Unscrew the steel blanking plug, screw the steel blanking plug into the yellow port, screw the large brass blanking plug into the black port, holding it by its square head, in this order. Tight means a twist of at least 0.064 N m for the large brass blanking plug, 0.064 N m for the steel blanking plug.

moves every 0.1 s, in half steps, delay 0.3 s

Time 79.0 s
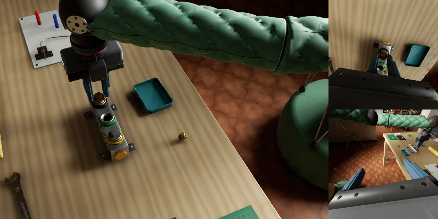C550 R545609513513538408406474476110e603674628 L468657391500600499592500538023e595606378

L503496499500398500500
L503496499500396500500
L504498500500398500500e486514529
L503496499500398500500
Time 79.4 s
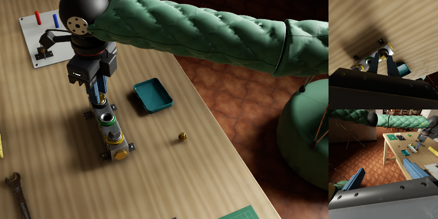C550 R545609513513538408406474476110e603674628 L468658391500600500529500596023e595608378

L502498501500396500500
L503498499498396499500
L504498500500396500500
L503496499499398502500e485514530
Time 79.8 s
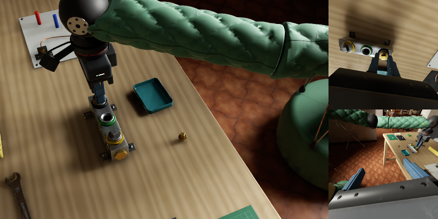C550 R545609513513538408406474476110e603674628 L468657391500600500453500588023e595611380

L503496499500396500500
L504498500500398500500
L504498500500398500500
L503498499500398500500
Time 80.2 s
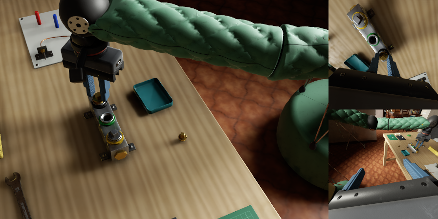C550 R545609513513538408406474476110e603674628 L468657391500600500407500537023e595614382

L503496499500406500500
L503498499500446500500
L503498499500482500500
hold
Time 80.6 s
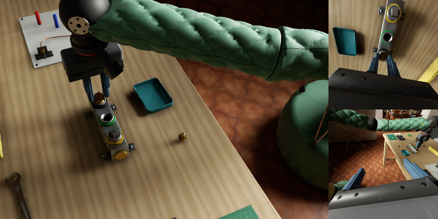C550 R545609513513538408406474476110e603674628 L468658391500600500411500454023e595617384

L504496500500500500477
hold
hold
hold
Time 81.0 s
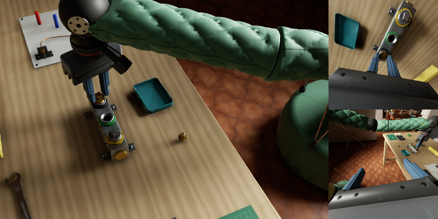C550 R545609513513538408406474476110e603674628 L468658391500600500420500440023e594618385

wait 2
L503498499500544500500
L503498499500588500500e488486514
L504498497500602500500
L504498497500604500500
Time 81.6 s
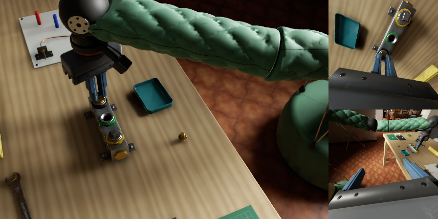C550 R545609513513538408406474476110e603674628 L468658391500600500420500440011e594618384

L504498497500604500500
L503498499500604500500
L503498499500602500500
L503498499500604500500
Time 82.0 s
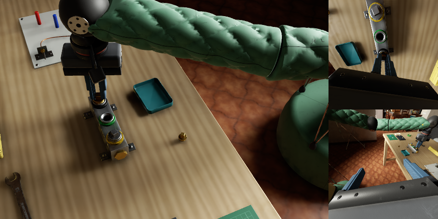C550 R545609513513538408406474476110e603674628 L468658391500600500400500507011e595616383

L504498497500604500500e487490516
L504498497500602500500
L504498497500602500500
L504498497500602500500
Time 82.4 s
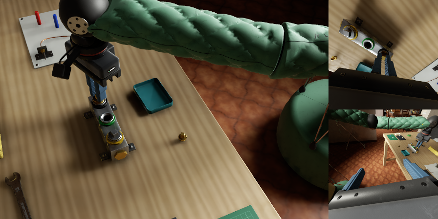C550 R545609513513538408406474476110e603674628 L468658391500600500428500569011e595612380

L504498497500606500500
L504498497500606500500
L504498497500604500500
L504498497500602500500
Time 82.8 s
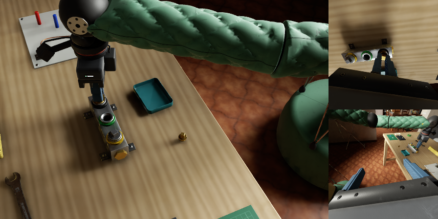C550 R545609513513538408406474476110e603674628 L468658391500600500497500600011e595610379

L504498497500604500500
L504498497500602500500e487496521
L504498497500602500500
L504498497500602500500
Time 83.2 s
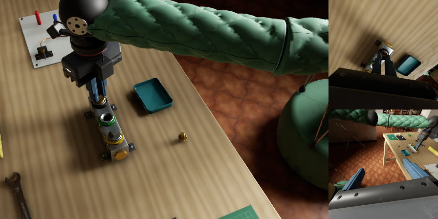C550 R545609513513538408406474476110e603674628 L468658391500600500569500572011e595606378

L504498497500602500500
L504498497500602500500
L504498497500604500500
L504498497500596500512
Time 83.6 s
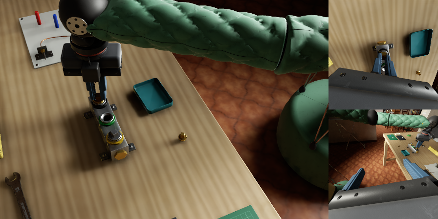C550 R545609513513538408406474476110e603674628 L468658391500600500600500502011e595605377

L504498497500558500500
hold
hold
L502494501499492502500
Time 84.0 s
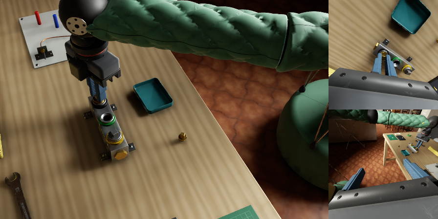C550 R545609513513538408406474476110e603674628 L468658391500600500566500425011e595602376

L502496501499456502500
L504496500500418500500
L504498500500402500500e483516530
L503498499500398500500
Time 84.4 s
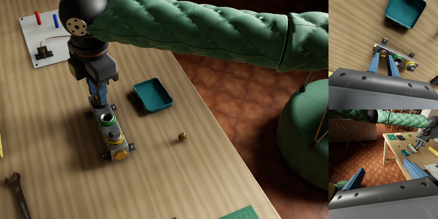C550 R545609513513538408406474476110e603674628 L468658390500600500561500421023e595602376

L502498501500396500500
L503496499500396500500
L505498498499396502500
L505498498499398502500
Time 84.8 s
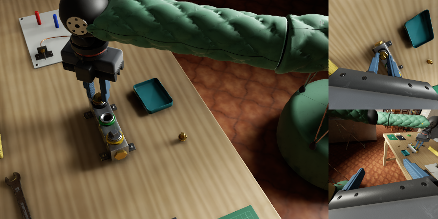C550 R545609513513538408406474476110e603674628 L468658390500600500595500469023e595604377

L503496499502396501500e486514529
L502496501502398501500
L503498499500396500500
L503498499500400500500
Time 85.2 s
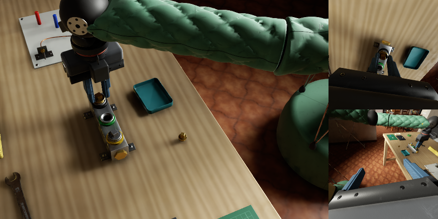C550 R545609513513538408406474476110e603674628 L468658390500600499584500554023e595606377

L504496500500398500500
L504496500500398500500e485514530
L502496501499396502500
L502500501500400500500
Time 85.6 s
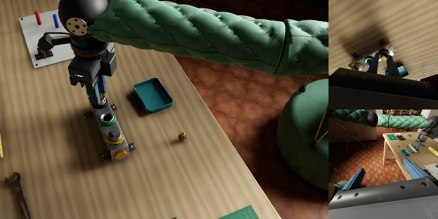C550 R545609513513538408406474476110e603674628 L468658390500600500530500595023e595609379

L503498499500400500500
L503496499500398500500
L505496498500398500500
L504496500500396500500e485512530
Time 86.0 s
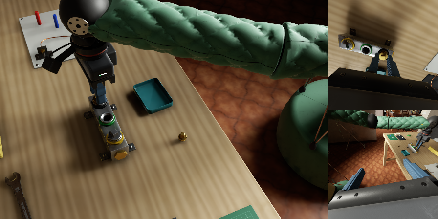C550 R545609513513538408406474476110e603674628 L468658391500600500446500584023e595612380

L503498499500396500500
L502500501500400500500
L503496499500398500500
R503498499 L504496500500404500500
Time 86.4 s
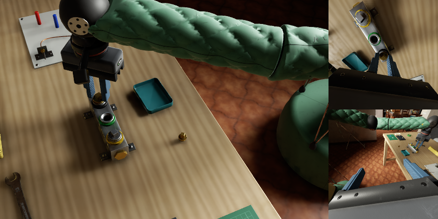C550 R545609513513538408406474476110e603674628 L468658390500600500405500530023e595615382

L503496499500442500500
L503498499500480500500
hold
L504498497500500500477
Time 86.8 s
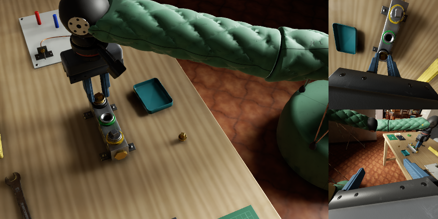C550 R545609513513538408406474476110e603674628 L468658391500600500411500455023e595618384

hold
hold
hold
hold
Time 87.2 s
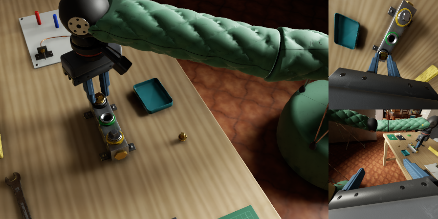C550 R545609513513538408406474476110e603674628 L468658391500600500420500440019e594618384

hold
L503496499500544500500
L503496499500588500500e488486514
L503496499500602500500
L503496499500604500500
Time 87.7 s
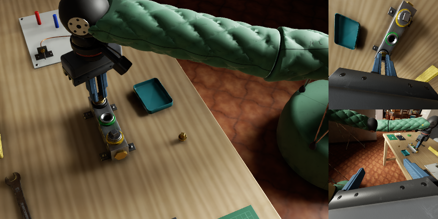C550 R545609513513538408406474476110e603674628 L468658391500600500418500443011e594618384

L504496500500604500500
L504496500500604500500
L504496500500602500500
L504498500500604500500
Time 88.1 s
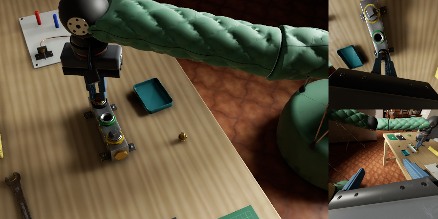C550 R545609513513538408406474476110e603674628 L468658391500600500402500518011e595615383

L504498500500602500500
L504496500500604500500e487492518
L504496500500602500500
L504496500500604500500
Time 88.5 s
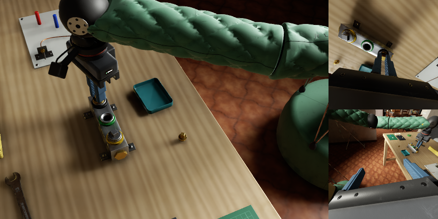C550 R545609513513538408406474476110e603674629 L468658391500600500443500582011e595612380

L505496498500602500500
L505496498500604500500
L505496498500604500500
L505496498498602499500
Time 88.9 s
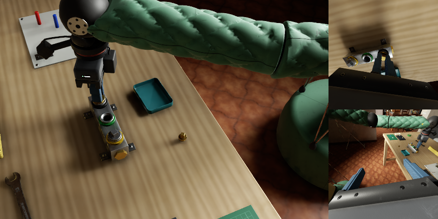C550 R545609513513538408406474476110e603674629 L468658391499600500517500599011e595610379

L505496498498604499500
L505496498500604500500
L504496497500600500500
L504496497498602499500e483496525
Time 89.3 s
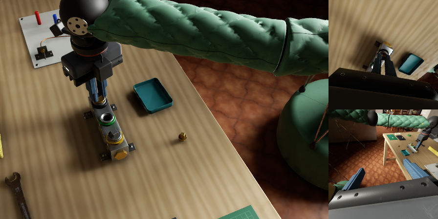C550 R545609513513538408406474476110e603674629 L468658391500600500582501557011e595607378

L504496497498604499500
L504496497500602500500
L504496497500604500500
L504496497498596499512
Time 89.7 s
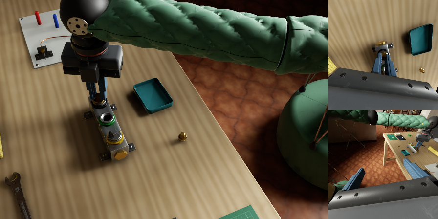C550 R545609513513538408406474476110e603674629 L468658391500600500600500492011e595605377

L504496497500558500500
L504496497500522500500
L503498499
L502498501500492500500
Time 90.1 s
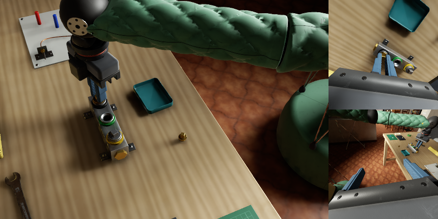C550 R545609513513538408406474476110e603674629 L468658391500600500563500422019e595603376

L503496499500456500500
L504496500500418500500
L504498500500402500500
L503498499500396500500e486516529
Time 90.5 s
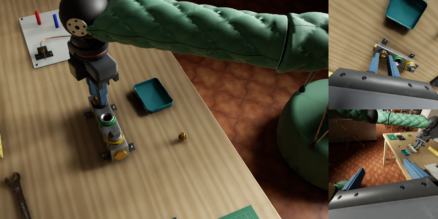C550 R545609513513538408406474476110e603674629 L468658391500600500565500424023e595602376

L503496499500396500500
L503498499500396500500
L503496499499398502500
L504498500499396502500
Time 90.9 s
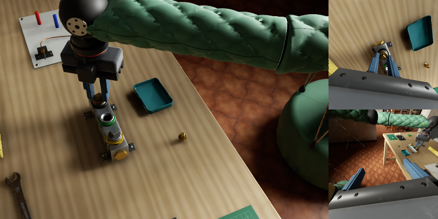C550 R545609513513538408406474476110e603674629 L468658391500600500599500489023e595604377

L504496500500396500500
L503496499500398500500e484514532
L503498499500398500500
L503500499500396500500
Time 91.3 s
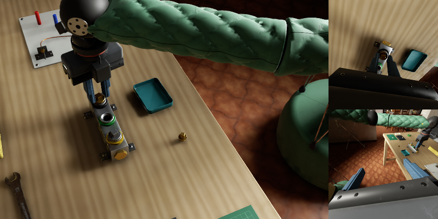C550 R545609513513538408406474476110e603675629 L468658391500600500578500562023e595606377

L503498499500398500500
L504496500500398500500
L504496500499398502500
L502496501499398502500
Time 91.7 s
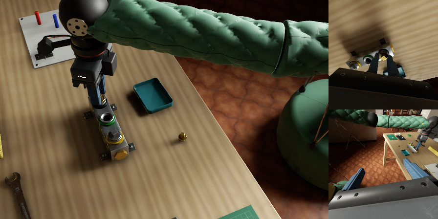C550 R545609513513538408406474476110e603674629 L468658390500600500511500599023e595609379

L503498499500398500500e483514534
L503498499500398500500
L504498500500396500500
L503496499500398500500
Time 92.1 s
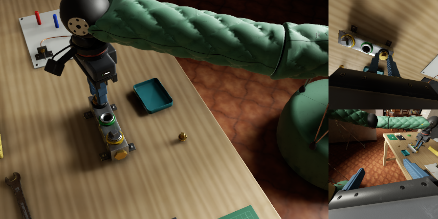C550 R545609513513538408406474476110e603674629 L468658391500600500438500579023e595611380

L503498499500398500500
L503498499500398500500
L504496500500396500500
L504496500500404500500e486512533
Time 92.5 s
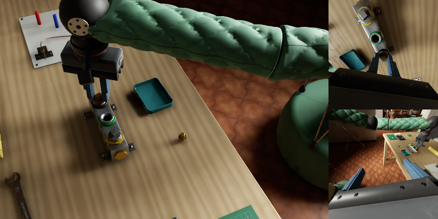C550 R545609513513538408406474476110e603674629 L468658391500600500401500512023e595615382

L503498499500442500500
L503500499500482500500
hold
L503496499500500500477
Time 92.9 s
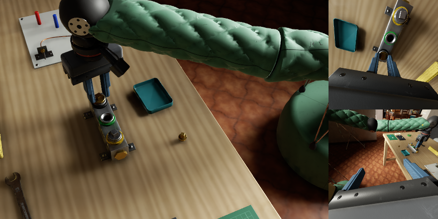C550 R545609513513538408406474476110e603674629 L468658391500600500415500447023e595618384

hold
hold
hold
hold
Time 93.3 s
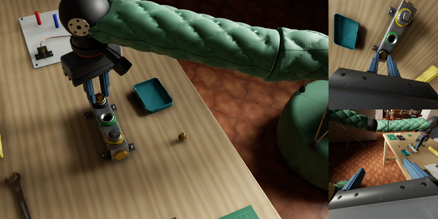C550 R545609513513538408406474476110e603674629 L468658391500600500420500440021e594618385

hold
L503498499499544502500
L503498499499588502500
L504498497500604500500
L504498497500600500500
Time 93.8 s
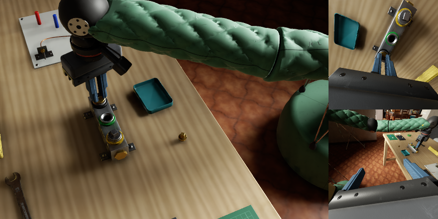C550 R545609513513538408406474476110e603674629 L468658391500600500420500440011e594618385

L504498500500600500500
L504498500500602500500
L504498500500604500500
L504498500500606500500e486488515
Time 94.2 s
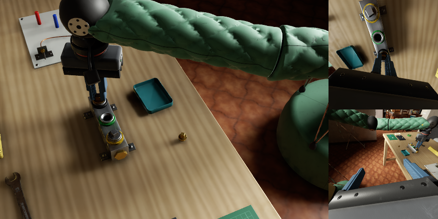C550 R545609513513538408406474476110e603674629 L468658391500600500401500517011e595615382

L505498498500602500500
L504498500500604500500
L505498498500604500500
L504498500500604500500
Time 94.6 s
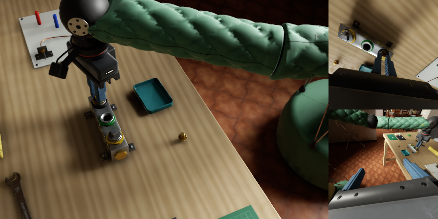C550 R545609513513538408406474476110e603674629 L468658391500600500443500582011e595612380

L505498498498600499500
L505498498498604499500e486494520
L505498498500604500500
L505498498501600498500
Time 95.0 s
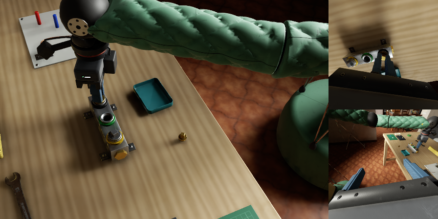C550 R545609513513538408406474476110e603674629 L468658391499600500508500600011e595609379

L505498498498602499500
L504498497500606500500
L504498497501604498500
L504498497498600499500
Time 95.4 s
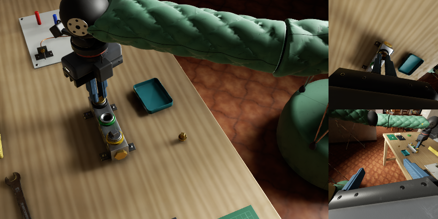C550 R545609513513538408406474476110e603674629 L468659391500600500575500566011e595607378

L504498497500604500500
L504498497500602500500
L504498497498602499500
L504498497500594500512e484500523
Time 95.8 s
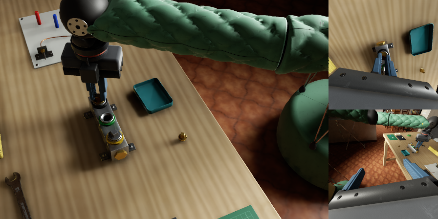C550 R545609513513538408406474476110e603674629 L468659391500600500600500492011e595604377

L504498497500558500500
L504496497500522500500
L503496499
L504496502499492502500
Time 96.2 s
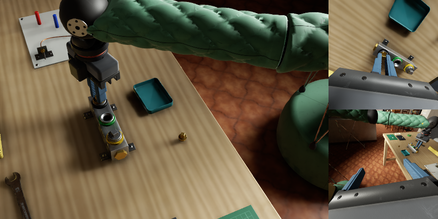C550 R545609513513538408406474476110e603674628 L468659391500600500567500426011e595603376

L504496502500456500500
L503496499500416500500
L503496499500400500500
L503496499500396500500
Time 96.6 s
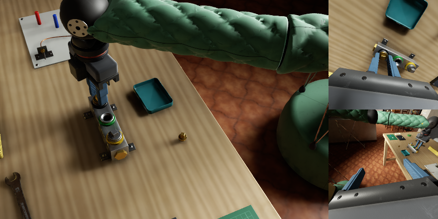C550 R545609513513538408406474476110e603674629 L468659391500600500565500424023e595603376

L503498499500396500500
L504498500500396500500
L504498500500398500500e488516528
L503496499499396502500
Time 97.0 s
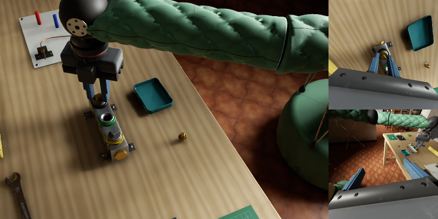C550 R545609513513538408406474476110e603674629 L468658391500600500599500489023e595604377

L503498499500398500500
L503496499500398500500
L504498500500396500500
L504498500499396502500
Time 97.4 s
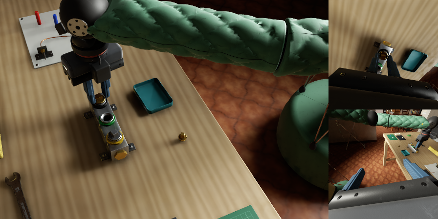C550 R545609513513538408406474476110e603674629 L468659391500600500579500562023e595607378

L503498499499398502500e485518530
L503496499500398500500
L504498502500398500500
L503498499500396500500
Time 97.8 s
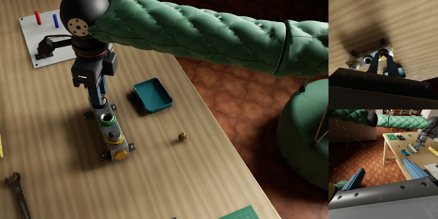C550 R545609513513538408406474476110e603674629 L468659391500600500521500598023e595609378

L503498499500398500500
L503496499500398500500
L503496499500396500500
L503496499500396500500
